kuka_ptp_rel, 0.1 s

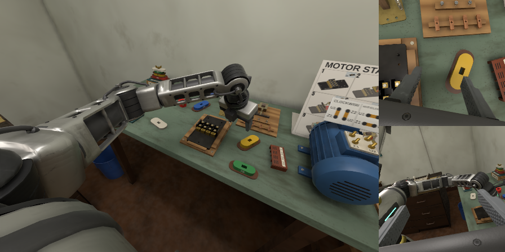R joints 50 32 5 110 -54 90 -20, 352 -154 380, -10 99 -8, 99 10 -3, 110. L joints 75 33 -70 94 -120 82 41, 563 117 88, 43 -12 -89, -27 -96 0, 63. Torso joints 327. Base. Head 33 39. Camera 112 46 411, 65 42 -63, 54 -84 0

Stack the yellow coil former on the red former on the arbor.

L: PTP_REL {A1 -0.68, A2 -2.41, A3 -0.72, A4 -2.52, A5 -0.05, A6 -2.30, A7 -3.25}
